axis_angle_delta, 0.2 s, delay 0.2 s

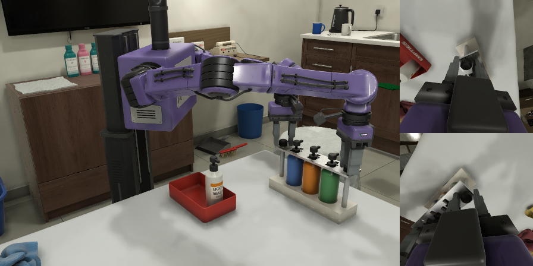R 656 -291 157, 0 0 -100, 30 -95 0, 34. L 482 -142 156, 0 0 -100, 98 21 0, 34. Base. Camera 495 -1215 594, -23 90 -36, 97 24 -3

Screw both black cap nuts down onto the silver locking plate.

right position: 0.0 -0.1 0.0; rotation: 0.00 0.00 1.00 52.2
left position: 0.1 0.0 0.0; rotation: 0.00 0.01 1.00 52.1
base: 0.0 0.0 0.0
